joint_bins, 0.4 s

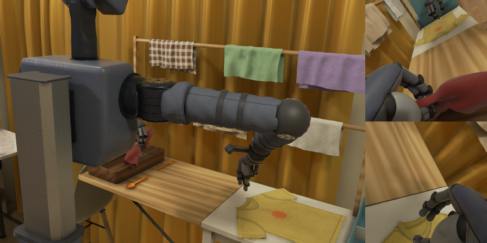R joints 92 85 -124 111 84 -24 -9, 439 -370 113, 0 0 -100, 84 55 0, 30, tips 15 24 125, 23 69 125, 6 69 125, -10 40 66, -22 39 60. L joints 64 44 -80 72 130 -59 -77, 551 158 129, -8 -29 -95, -11 95 -28, 1, tips 16 -40 123, 24 -56 125, 6 -56 124, -10 -43 56, -22 -42 51. Torso joints 772. Base. Camera -715 -689 680, 86 43 -28, 46 -89 4

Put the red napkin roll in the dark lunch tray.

128 128 128 128 128 128 128 80 128 128 128 128 128 128 128 128 128 128 128 128 128 128 128 124 110 132 74 144 83 78 0 128 128 128 128 128 128 128 128 128 128 128 128 128 128 128 128 128 128 128
